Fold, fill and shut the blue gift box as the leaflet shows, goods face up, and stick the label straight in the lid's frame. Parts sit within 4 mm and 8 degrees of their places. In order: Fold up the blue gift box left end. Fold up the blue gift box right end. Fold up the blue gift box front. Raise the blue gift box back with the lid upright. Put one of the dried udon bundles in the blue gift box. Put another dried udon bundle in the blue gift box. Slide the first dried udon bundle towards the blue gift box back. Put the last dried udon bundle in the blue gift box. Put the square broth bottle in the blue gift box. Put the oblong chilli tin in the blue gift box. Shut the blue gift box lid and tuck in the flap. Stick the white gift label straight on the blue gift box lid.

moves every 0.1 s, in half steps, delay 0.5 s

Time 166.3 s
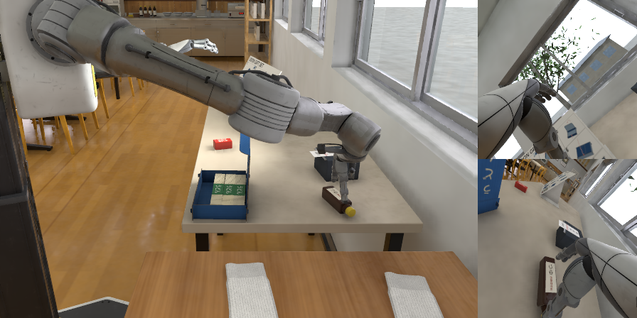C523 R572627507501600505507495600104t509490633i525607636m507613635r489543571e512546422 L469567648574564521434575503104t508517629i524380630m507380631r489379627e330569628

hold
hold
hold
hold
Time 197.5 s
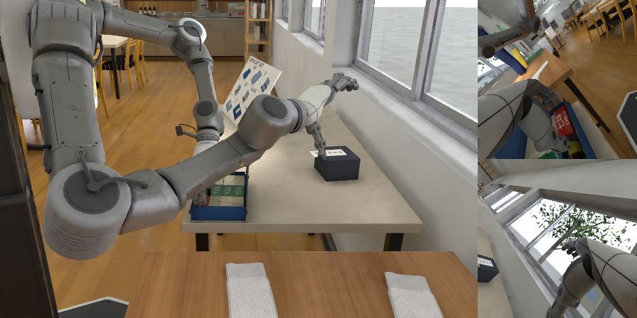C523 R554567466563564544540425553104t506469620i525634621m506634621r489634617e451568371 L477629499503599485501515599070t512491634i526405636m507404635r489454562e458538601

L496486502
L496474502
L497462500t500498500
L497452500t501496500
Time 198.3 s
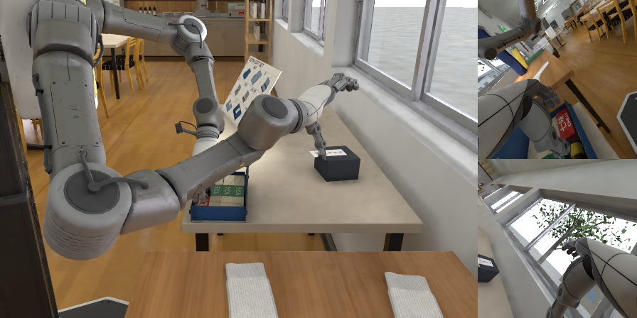C523 R554567466563564544540425553104t506469620i525634621m506634621r489634617e451568371 L477626499503599485501515599077t511498634i526404635m507404635r489457571e459535602

hold
L497498500
hold
hold
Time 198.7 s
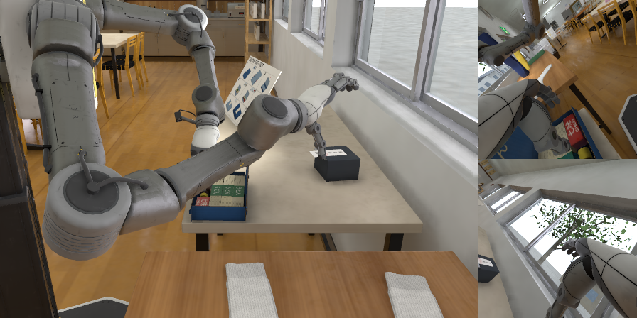C523 R554567466563564544540425553104t506469620i525634621m506634621r489634617e451568371 L477618499503599485501515599073t511494634i526404635m507404635r489457571e460528602

L493510485498500489500
L489520468495502479500
L486524461493502475500
L485524462495502477500
L489524470495502479500
L491522479496500485500
L494520488497500490500
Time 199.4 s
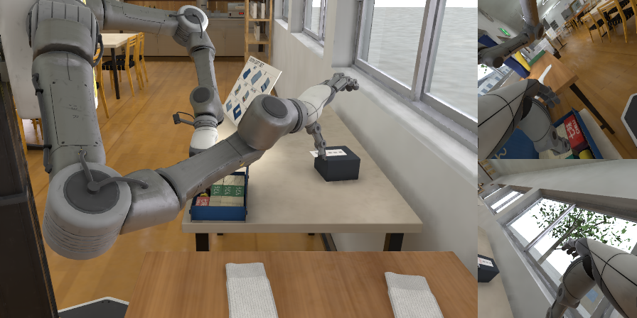C523 R554567466563564544540425553104t506469620i525634621m506634621r489634617e451568371 L477620497508598484502516599073t511494634i526404635m507404635r489457571e460528601

L495516497
L497510500500500500500
L496506502
L494506501
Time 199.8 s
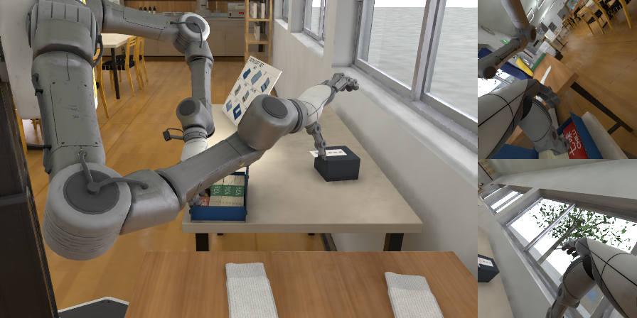C523 R554567466563564544540425553104t506469620i525634621m506634621r489634617e451568371 L476625489523595480507519598073t511494634i526404635m507404635r489457571e462534596

L493506500
hold
L492506501
hold
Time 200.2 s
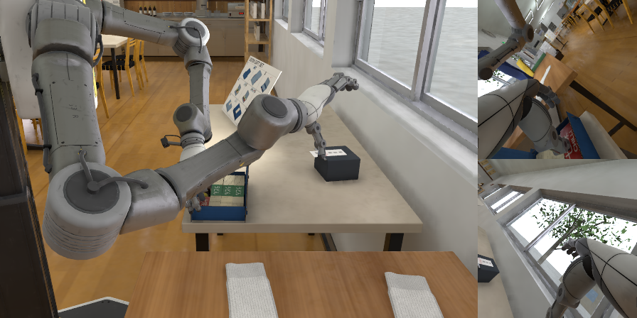C523 R554567466563564544540425553104t506469620i525634621m506634621r489634617e451568371 L475628488525594479507520598073t511494634i526404635m507404635r489457571e462537594

Lt500501500
hold
hold
L493502500
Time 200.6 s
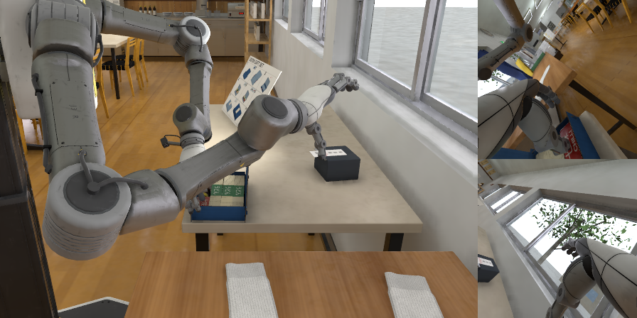C523 R554567466563564544540425553104t506469620i525634621m506634621r489634617e451568371 L475628488526595480507519598073t511493634i526404635m507404635r489457571e462536593

hold
L493500500
Lt500501501
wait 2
Lt500501500
hold
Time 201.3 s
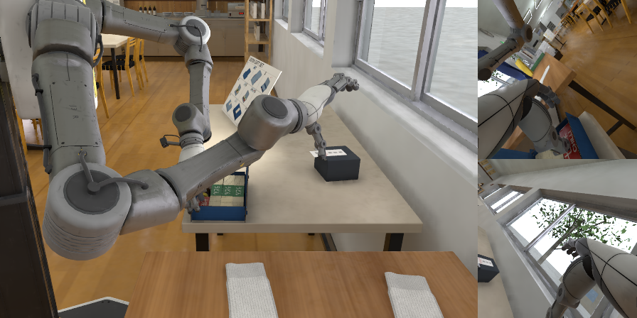C523 R554567466563564544540425553104t506469620i525634621m506634621r489634617e451568371 L475628488526595480508519598073t511494634i526404635m507404635r489457571e462536594

hold
L496496499
L496490495502498504500
L501488481511496508500
L505494472521496512500t500499499
L506498467525496513500
L505498472524496512500
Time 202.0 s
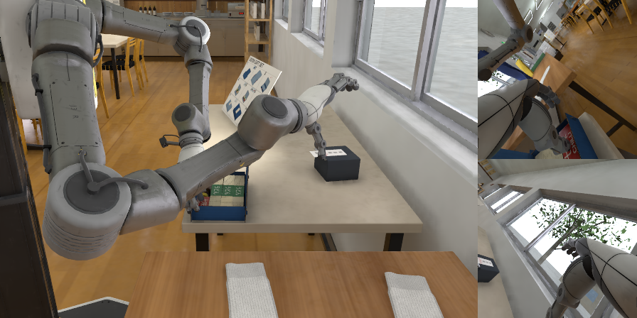C523 R554567466563564544540425553104t506469620i525634621m506634621r489634617e451568371 L474628488525595480507519598073t511494634i526404635m507404635r489457571e462536594

L502498484514496508500
L498498496506498502500
hold
L497498500500500500500
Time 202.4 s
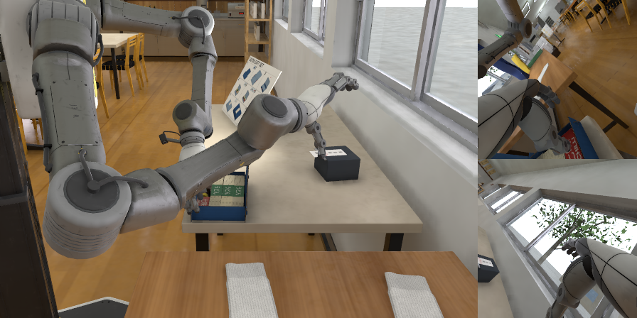C523 R554567466563564544540425553104t506469620i525634621m506634621r489634617e451568371 L475627485520597488505512599074t511494634i526404635m507405635r489457571e468526583

hold
hold
L497498500
hold
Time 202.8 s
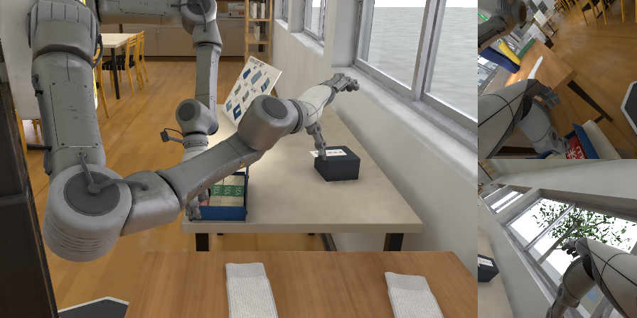C523 R554567466563564544540425553104t506469620i525634621m506634621r489634617e451568371 L476627481514599500502500600073t511493633i526404635m507405635r489457571e472516568

hold
hold
Lt500501502i498503501m499491500
Lt499505501i499490499
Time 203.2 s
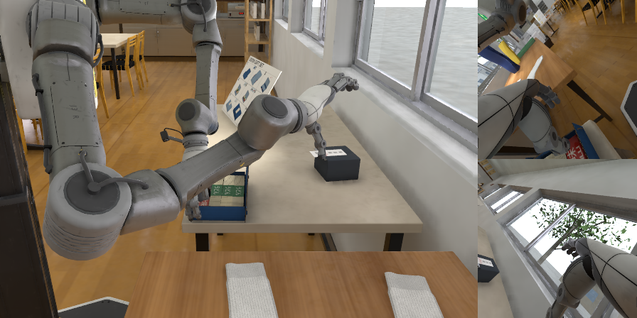C523 R554567466563564544540425553104t506469620i525634621m506634621r489634617e451568371 L476627481514599500502500600073t511494633i526404635m507405635r489457571e472516567

Lt498512499i499490499m498490500
Lt498517497m499490499
Lt498515497i500491498m499490499
Lt498512497i501491498m500490499
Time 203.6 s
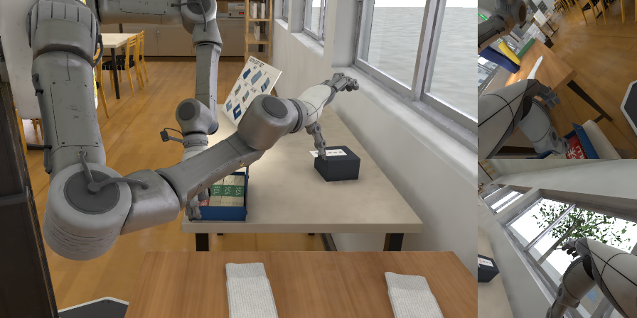C523 R554567466563564544540425553104t506469620i525634621m506634621r489634617e451568371 L476627481514599500502500600073t511494633i526404635m507404635r489457571e472516568

Lt499511496i501491497m500490498
Lt499510496i501491497m500490498
Lt499510496i500491497m500490498
Lt499508496i500491496m500491497
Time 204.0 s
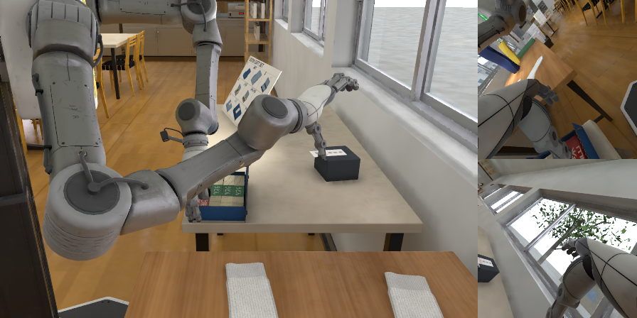C523 R554567466563564544540425553104t506469620i525634621m506634621r489634617e451568371 L476627481514599500502500600099t509508633i525395635m505390635r489457571e472516568

Lt499507497i501491496m500491497
Lt499506496i501491495m500491496
L497500500i501491495m500491496
L495508497497500500500i501492495m500491496
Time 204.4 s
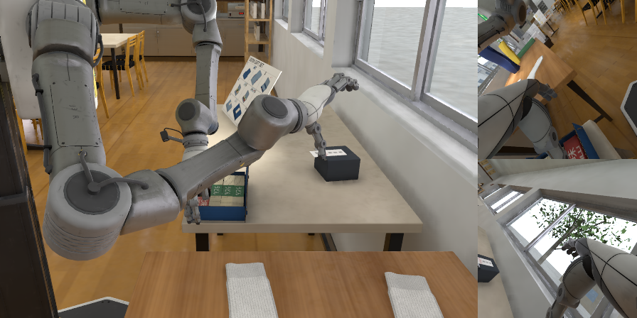C523 R554567466563564544540425553104t506469620i525634621m506634621r489634617e451568371 L476627481514599500502500600104t507522628i526382631m505377633r489457571e472516568

L496514492496500499500i501492495m500493497
L496516492496502499500i501492494m500494497
L496514495i500492494m500495498
L497512498497500500500i500492494
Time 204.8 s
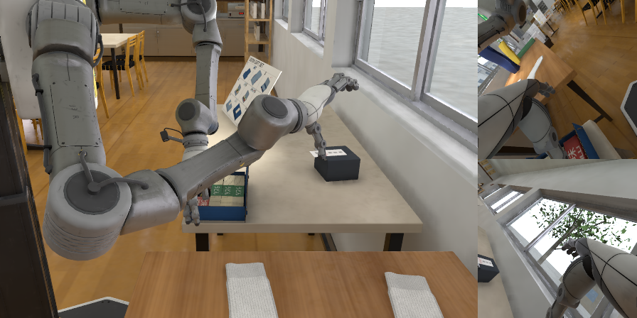C523 R554567466563564544540425553104t506469620i525634621m506634621r489634617e451568371 L476627481514599500502500600104t506529624i526371626m505366629r489457571e472516568

L497508500i500494495m500497499
L499504502i501495495m500497498
Lm500497499
L497500500m500497499
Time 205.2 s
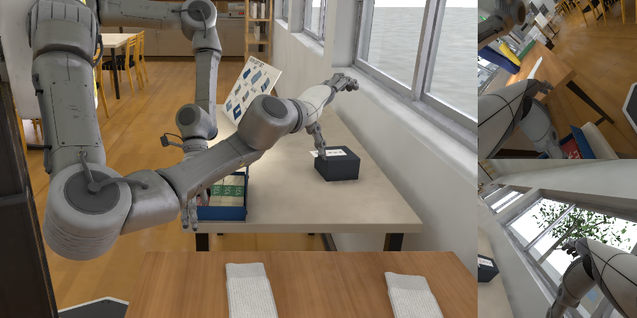C523 R554567466563564544540425553104t506469620i525634621m506634621r489634617e451568371 L475630480514599497503503600104t506531623i528360619m505356625r489457571e471521569

Lm500498499
Li500500501m500497498
hold
Li500500501m500498499
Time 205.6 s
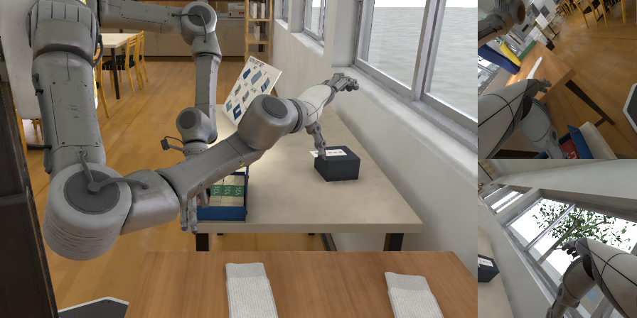C523 R554567466563564544540425553104t506469620i525634621m506634621r489634617e451568371 L475632480513599496502504600104t506531623i528352612m505352623r489457571e471524570

Li500499498m500498499
Li500497497
Li500497497m500498499
Lm500498499
L499498502i500498498m500498499
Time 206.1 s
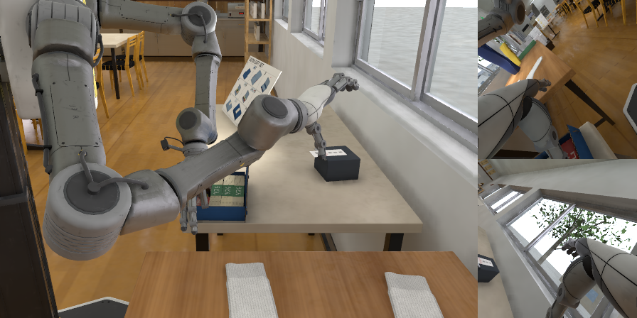C523 R554567466563564544540425553104t506469620i525634621m506634621r489634617e451568371 L475632479514599496502504600104t506531623i528351611m505348621r489457571e471524570

Li500499499m500498499
Lm500498498
Lm500498499
hold
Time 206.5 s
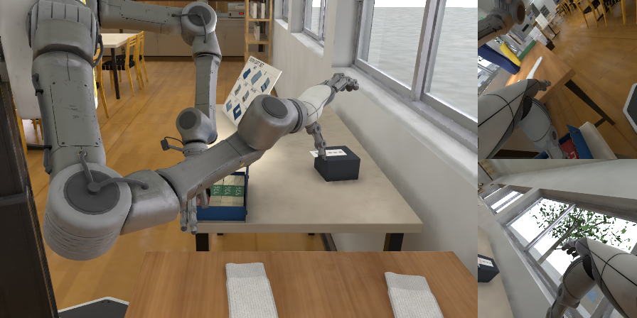C523 R554567466563564544540425553104t506469620i525634621m506634621r489634617e451568371 L475632479514599496502504600104t506531623i528349610m505346619r489457571e471524570

hold
L498502499
L498504499
hold
Lt500498501
Lt500496503
Lt501495504
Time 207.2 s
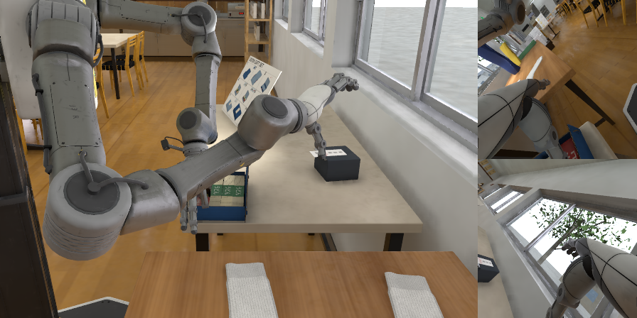C523 R554567466563564544540425553104t506469620i525634621m506634621r489634617e451568371 L475632480514599496502504600104t506531623i528348608m505341617r489457571e471524570

Lt501494504
Lt500498501
Lt500504498
L498502499
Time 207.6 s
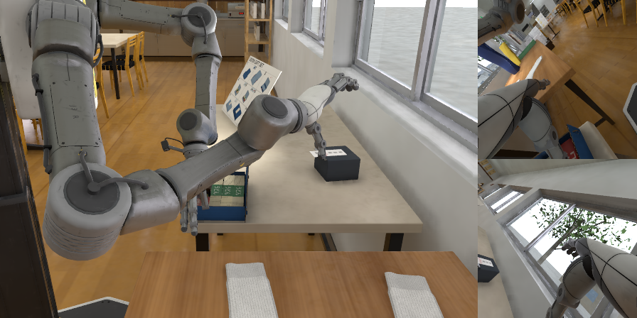C523 R554567466563564544540425553104t506469620i525634621m506634621r489634617e451568371 L475633479514599496502503600104t506530623i528348608m505341617r489457571e471525570

Lt500504497
L494500501
L493500503t500503498
L494498501t500502499
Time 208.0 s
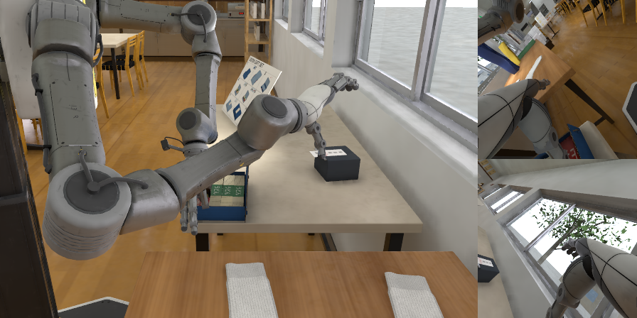C523 R554567466563564544540425553104t506469620i525634621m506634621r489634617e451568371 L475632480514599497502502600104t507526626i528348608m505341617r489457571e471524569

L494498501t500502499
Lt500501500
hold
L497498500t500499500
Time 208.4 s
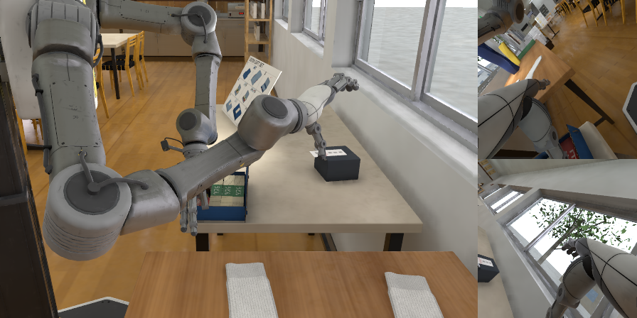C523 R554567466563564544540425553104t506469620i525634621m506634621r489634617e451568371 L475633479514599497502503600104t506530623i528348608m505341617r489457571e471524569

Lt500502499
hold
hold
L497490500
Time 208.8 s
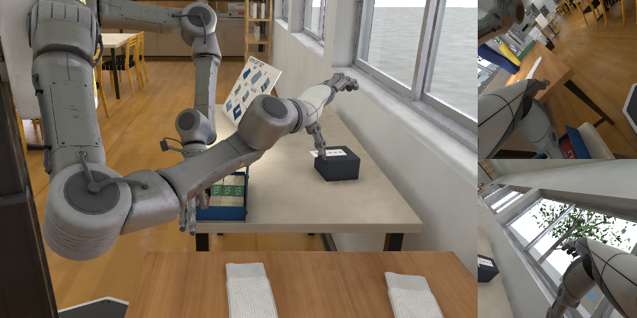C523 R554567466563564544540425553104t506469620i525634621m506634621r489634617e451568371 L475633479514599496502504600104t506530624i528348608m505341617r489457571e471525570

L497484500
L497486500t500503498
Lt500502498
Lt500501499
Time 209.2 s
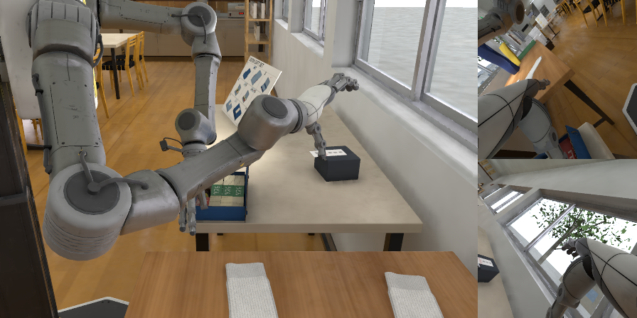C523 R554567466563564544540425553104t506469620i525634621m506634621r489634617e451568371 L475633479514599496502503600104t506530624i528348608m505341617r489457571e471525569

hold
hold
Lm500501500
Lt500503498i499502501m500502500r500500507
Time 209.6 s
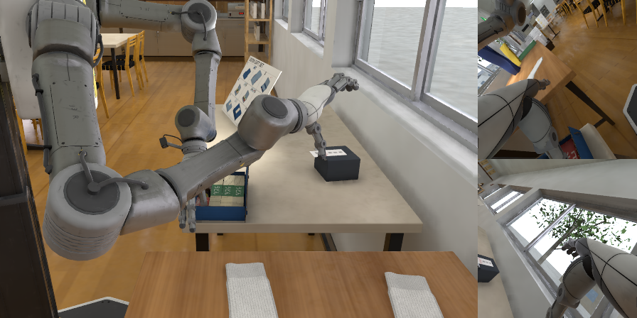C523 R554567466563564544540425553104t506469620i525634621m506634621r489634617e451568371 L474630479514599496502504600104t506530624i528348608m505341617r489457571e471523569

Lt499506495i498506503m501503498r498488531
Lt499507493i497505501m501513498r497448549
Lt500506493i498506501m501514497r496412533
Lm501506495r500416505
Lt500502498i499503501m500502496r503451488
Lr503482490
Lr502494496
